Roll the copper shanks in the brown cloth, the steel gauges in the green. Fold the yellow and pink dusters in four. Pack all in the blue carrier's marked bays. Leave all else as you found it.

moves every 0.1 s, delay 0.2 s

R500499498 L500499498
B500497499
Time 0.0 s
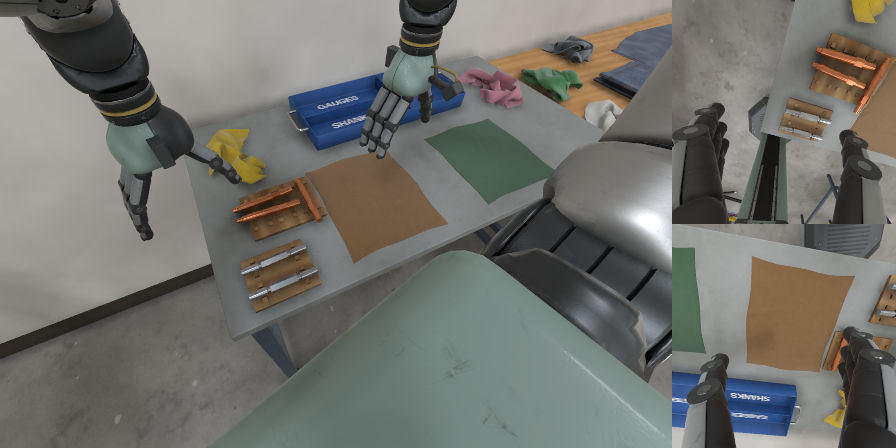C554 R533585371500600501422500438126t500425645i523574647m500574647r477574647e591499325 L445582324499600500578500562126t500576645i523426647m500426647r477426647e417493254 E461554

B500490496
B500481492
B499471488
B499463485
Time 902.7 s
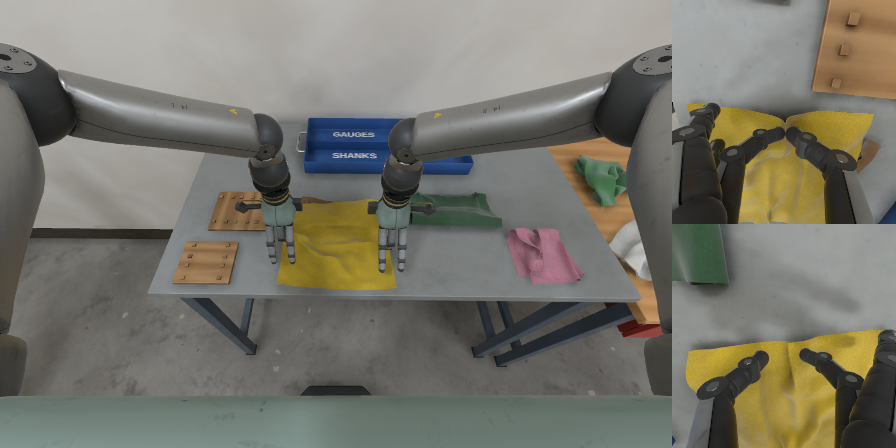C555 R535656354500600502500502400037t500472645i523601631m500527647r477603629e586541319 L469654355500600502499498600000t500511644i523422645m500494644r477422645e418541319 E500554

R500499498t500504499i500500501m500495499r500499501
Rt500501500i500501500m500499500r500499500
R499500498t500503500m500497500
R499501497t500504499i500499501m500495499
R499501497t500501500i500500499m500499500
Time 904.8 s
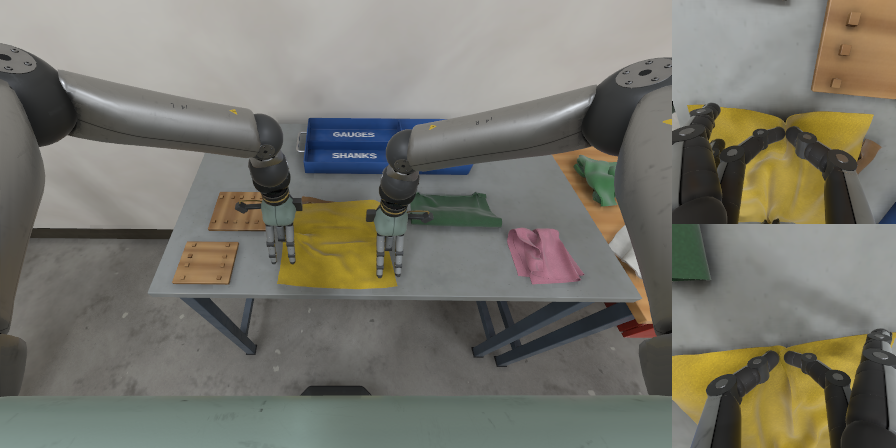C555 R534661353500600502500502400003t500486643i523594636m500507643r477598633e585545319 L469654355500600502499498600000t500511644i523422645m500494644r477422645e418541319 E500554

Rt500499501i500502498m500503502r500498501
Rt500498501i500504497m500504502r500502498
Rt500496501i500507494m500507502r500508494
Rt500494501m500510502r500510492
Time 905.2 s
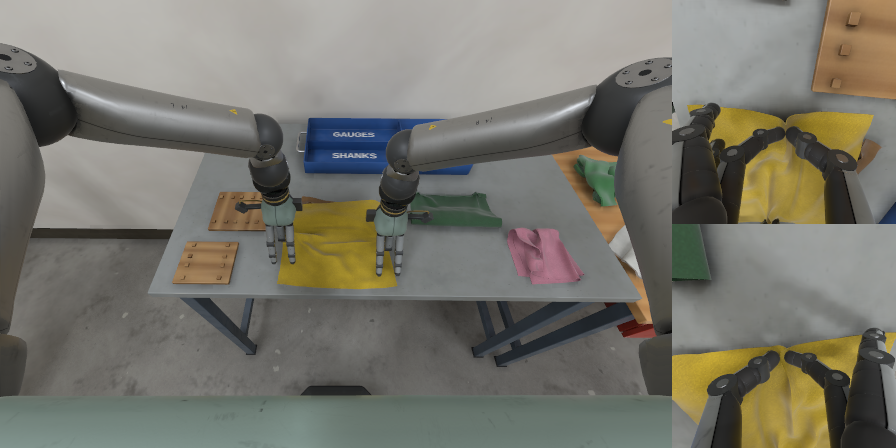C555 R534661353500600502500502400005t500486644i523591639m500508644r477591639e585545319 L469654355500600502499498600000t500511644i523422645m500494644r477422645e418541319 E500554

Rt500494501i500511491m500510502r500508493
Rt500495501i500511491m500510502
Ri500509492
Rt500494501i500503497m500510502
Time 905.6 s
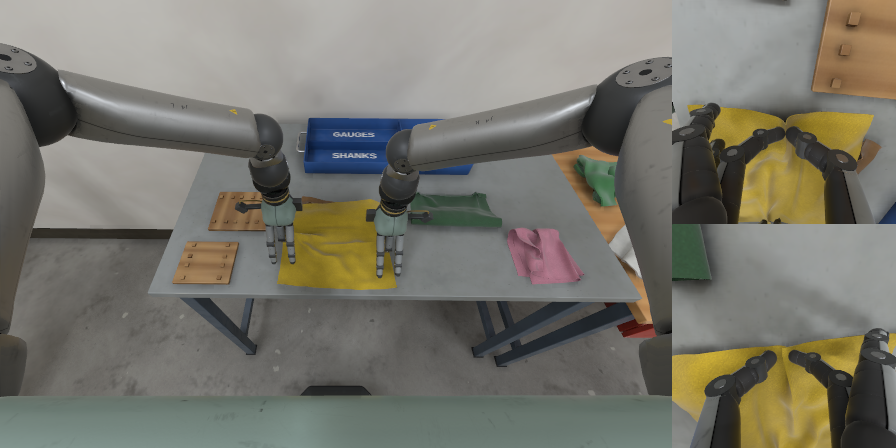C555 R534661353500600502500502400014t500482644i523595636m500514645r477600631e585545319 L469654355500600502499498600000t500511644i523422645m500494644r477422645e418541319 E500554

Rm500510502
Ri500502498m500510502
Rt500496500m500509502
Rt500498500m500510502
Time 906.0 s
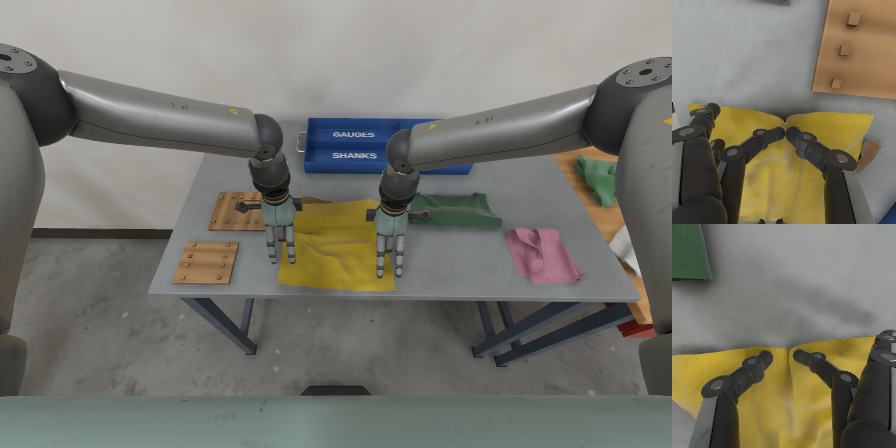C555 R534661353500600502500502400024t500477645i523600631m500519646r477602629e585545319 L469654355500600502499498600000t500511644i523422645m500494644r477422645e418541319 E500554

Rm500510502
Rt500499500m500511502
Ri500503497
Rt500497499m500511501
